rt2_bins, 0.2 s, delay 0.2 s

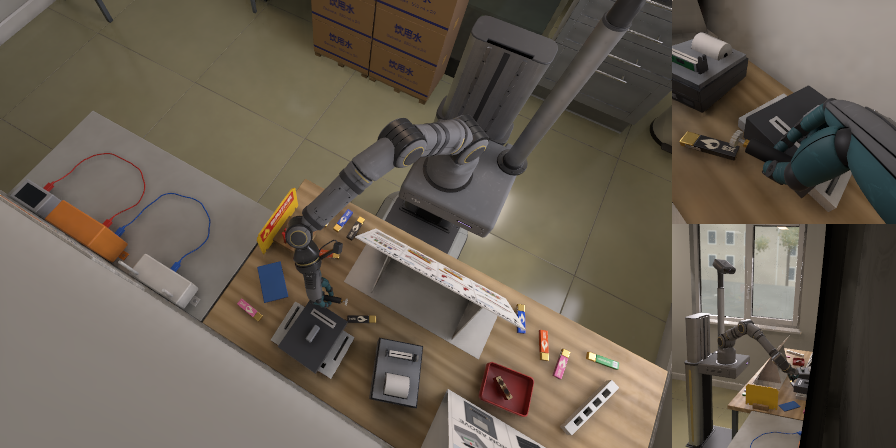R 569 -120 91, -15 43 -89, 96 27 -3, 4, tips 13 28 104, 13 51 105, 5 37 53. Base. Camera 786 12 1175, -35 -19 -92, -49 87 1

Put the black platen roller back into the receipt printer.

0 129 164 135 126 130 129 255 128 128 128 128 128 128 128 128 128 128 128 128
